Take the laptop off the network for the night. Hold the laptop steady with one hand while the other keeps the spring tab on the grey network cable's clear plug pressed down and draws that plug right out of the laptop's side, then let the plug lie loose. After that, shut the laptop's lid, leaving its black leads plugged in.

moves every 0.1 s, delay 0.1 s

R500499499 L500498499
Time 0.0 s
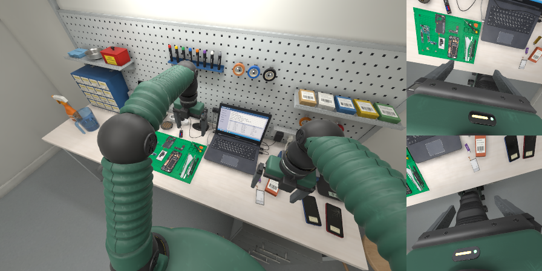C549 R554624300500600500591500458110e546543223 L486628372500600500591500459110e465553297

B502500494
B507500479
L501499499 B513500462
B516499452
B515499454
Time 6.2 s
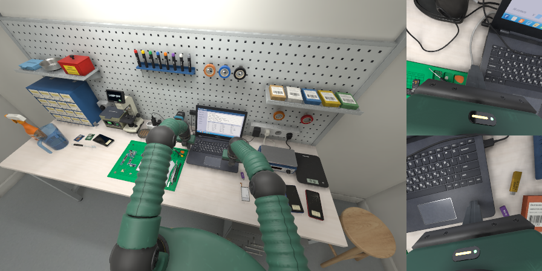C548 R541710376504598517597500477000e544605296 L476712412506597524597500477000e465597334

L494506500
L492507501
L495505502
L495504500
L495505500
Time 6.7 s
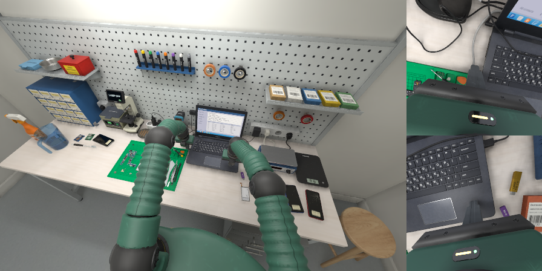C548 R541710376504598517597500477000e544606296 L474713413506597524597500477000e463599335

L493505501
L488504502
L483502505
L484502507
L485501509
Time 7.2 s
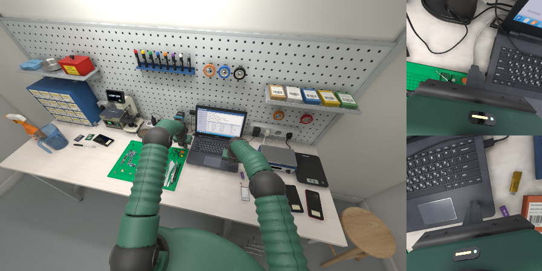C548 R541710377504598517597501477000e544606297 L469713414506597524597500477000e460600336

L486501510
L487501509
L491498506
L495493503
L498483502
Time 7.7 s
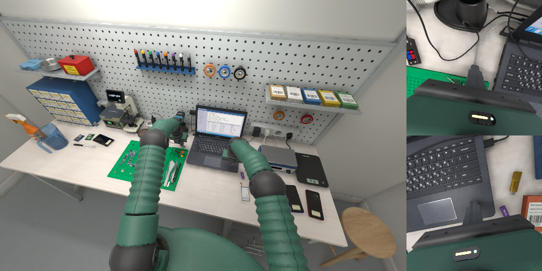C548 R541710376504598517597500477000e544606296 L463712418506597523597500477000e457604336

L499475501
L499479500
L500491499
hold
hold
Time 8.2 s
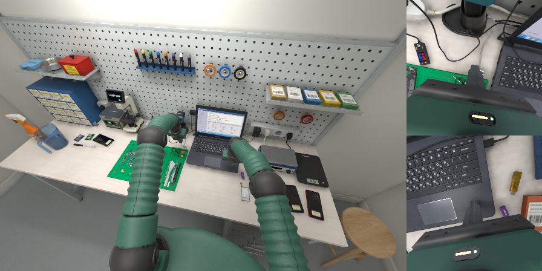C549 R542710376504599517597500477000e544605296 L462705419505597524597500477000e457599335

hold
hold
hold
L501499500
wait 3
R503491495500500500540 L503486500502500500500
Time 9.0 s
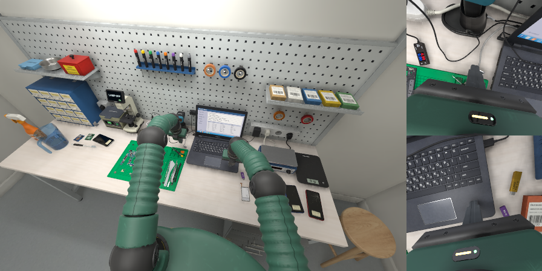C549 R542710376504599517597500477000e544605296 L463705419505597524597500477000e457599335

R506478490500500500540 L506472502505500499500
R513463481501500500540 L513457503508500498500
R520459469500500500540 L520451503509500498500
R526462461500500500540 L528450506509500498500
R528469458499500500540 L532455509509500498500
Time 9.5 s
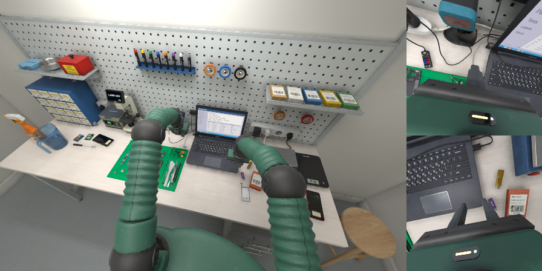C549 R548697366504598517597500477051e547589290 L469688420508594534597500477000e459586329

R528475458499500500540 L536459511509501498500
R526479461499501500538 L538461513509500498500
R521484466 L539463514510500498500
R517488474499500500500 L541464515510500498500
R510493485 L542466517510500498500
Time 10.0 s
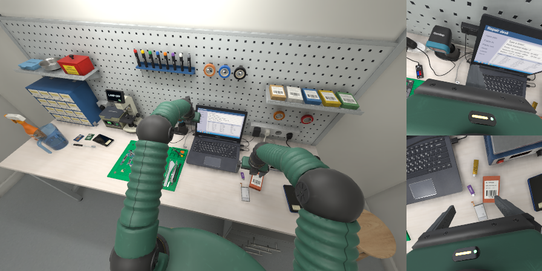C549 R559686347504598517597500477110e553569277 L488668427511586549597500477000e466577323

L542468520510500498500
L542471523510500498500
L540472525510500497500
L536475527509500497500
L531479529509500498500
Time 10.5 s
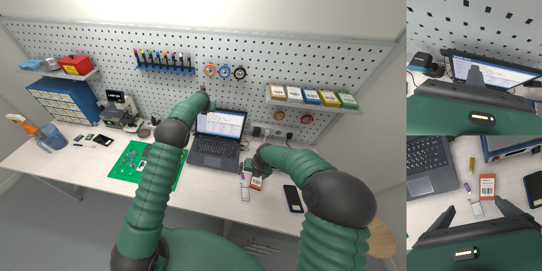C549 R561685345504599517597500477110e554566274 L509653439515576563597500477000e477579322

L523485528508500499500
L515490524506500499500
L506494514
L501497504
hold
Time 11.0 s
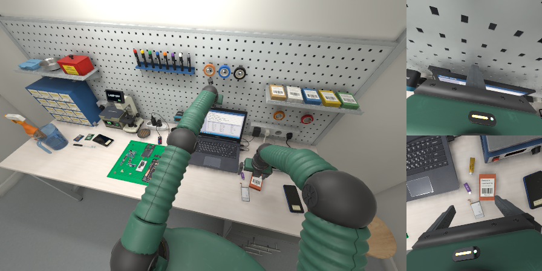C549 R561685345504599517597500477110e554566274 L518647450516570569597500477000e482595328

hold
hold
hold
hold
L498498497
hold
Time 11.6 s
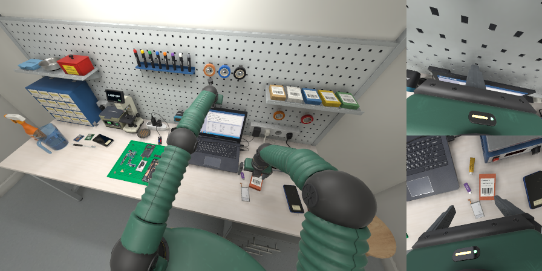C549 R561685345504599517597500477110e554566274 L518647450516570570597500477000e482595328

hold
L500499497
hold
hold
L500506499
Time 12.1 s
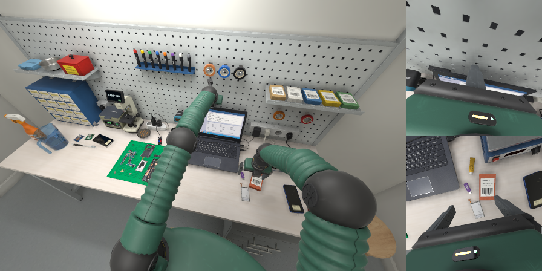C549 R561685345504599517597500477110e554566274 L518648450516570570597500477000e482594328

L501514500
L500516498
L499511494
L498506490
L497507487
